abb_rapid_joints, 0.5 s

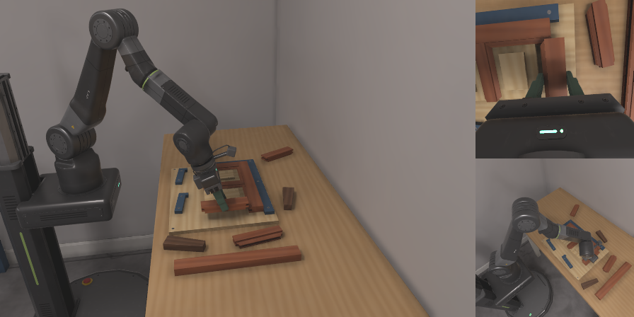R joints 30 42 85 17 37 -43, 538 -303 62, 35 1 -94, 1 -100 -1, 44. Torso joints 469. Base. Camera 465 -1267 655, 11 90 -43, 99 -14 -3
MoveAbsJ [30.1,41.8,84.8,17.3,37.1,-42.7], vmax, fine, tool0;
g_MoveTo 44.3;
Set_torso [468.9];
Set_base [0.0,0.0,0.0];

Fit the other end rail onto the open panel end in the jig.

MoveAbsJ [29.9,41.7,85.1,17.3,36.7,-42.5], vmax, fine, tool0;
g_MoveTo 30.3;
Set_base [0.0,0.1,0.0];
